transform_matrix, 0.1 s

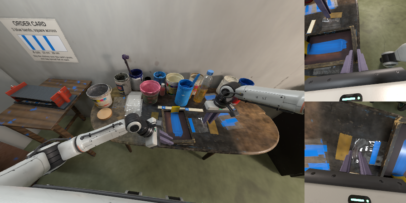R 525 -302 48, 0 0 -100, -7 100 0, 22. L 376 -67 53, 8 -67 -74, -99 -11 0, 14. Base. Head 6 47. Camera 149 8 600, 68 7 -73, 10 -100 0
right matrix: -0.997 -0.073 -0.001 0.525 -0.073 0.997 0.002 -0.302 0.001 0.002 -1.000 0.048; gripper: 0.022
left matrix: 0.082 -0.994 0.078 0.376 -0.736 -0.113 -0.668 -0.067 0.673 -0.003 -0.740 0.053; gripper: 0.014
base: 0.000 0.000 0.000
head: 0.098 0.822

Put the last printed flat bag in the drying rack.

right matrix: -0.997 -0.073 -0.002 0.525 -0.073 0.997 0.001 -0.302 0.002 0.002 -1.000 0.026
left matrix: 0.075 -0.994 0.085 0.376 -0.730 -0.113 -0.674 -0.067 0.679 -0.011 -0.734 0.054; gripper: 0.000
head: 0.101 0.820
